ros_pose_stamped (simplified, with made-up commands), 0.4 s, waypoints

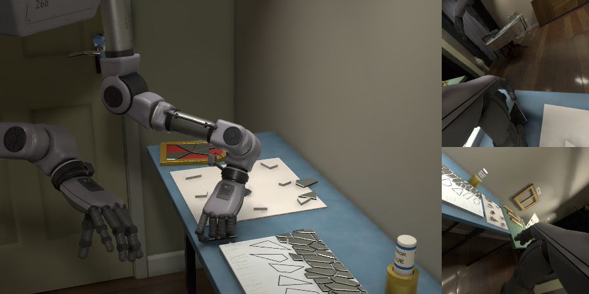R 331 -243 971, 25 -33 -91, 96 -1 27, 96, tips 15 -12 123, 26 105 124, 5 106 125, -16 106 122, -40 102 103. L 346 136 800, 0 -1 -100, 5 100 -1, 31, tips 15 -15 109, 24 -78 111, 5 -44 74, -11 -40 66, -27 -38 59. Base. Camera 906 -954 1539, -41 83 -38, 90 45 -1
right_pose: {position: {x: 0.3306, y: -0.2430, z: 0.9715}, orientation: {x: 0.711, y: 0.670, z: -0.022, w: 0.212}}
right_gripper: {position: 0.0960}
right_thumb: {thumb_x: 0.0150, thumb_y: -0.0121, thumb_z: 0.1231}
right_index: {index_x: 0.0259, index_y: 0.1054, index_z: 0.1244}
right_middle: {middle_x: 0.0050, middle_y: 0.1063, middle_z: 0.1253}
right_ring: {ring_x: -0.0161, ring_y: 0.1062, ring_z: 0.1217}
right_little: {little_x: -0.0397, little_y: 0.1020, little_z: 0.1032}
left_pose: {position: {x: 0.3464, y: 0.1363, z: 0.8003}, orientation: {x: -0.025, y: -1.000, z: 0.003, w: 0.002}}
left_gripper: {position: 0.0313}
left_thumb: {thumb_x: 0.0152, thumb_y: -0.0145, thumb_z: 0.1094}
left_index: {index_x: 0.0237, index_y: -0.0780, index_z: 0.1107}
left_middle: {middle_x: 0.0050, middle_y: -0.0437, middle_z: 0.0742}
left_ring: {ring_x: -0.0113, ring_y: -0.0401, ring_z: 0.0662}
left_little: {little_x: -0.0271, little_y: -0.0378, little_z: 0.0593}
base: {forward: 0.0000, left: 0.0000, turn_left: 0.000}

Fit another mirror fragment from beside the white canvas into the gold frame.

right_pose: {position: {x: 0.3307, y: -0.2431, z: 0.9715}, orientation: {x: 0.711, y: 0.670, z: -0.022, w: 0.212}}
left_pose: {position: {x: 0.3464, y: 0.1365, z: 0.8004}, orientation: {x: -0.025, y: -1.000, z: 0.003, w: 0.002}}
left_gripper: {position: 0.0230}
left_thumb: {thumb_x: 0.0157, thumb_y: -0.0214, thumb_z: 0.1080}
left_index: {index_x: 0.0227, index_y: -0.0731, index_z: 0.1097}
left_middle: {middle_x: 0.0050, middle_y: -0.0437, middle_z: 0.0743}
left_ring: {ring_x: -0.0115, ring_y: -0.0402, ring_z: 0.0656}
left_little: {little_x: -0.0274, little_y: -0.0377, little_z: 0.0594}
base: {forward: 0.0001, left: 0.0000, turn_left: 0.000}
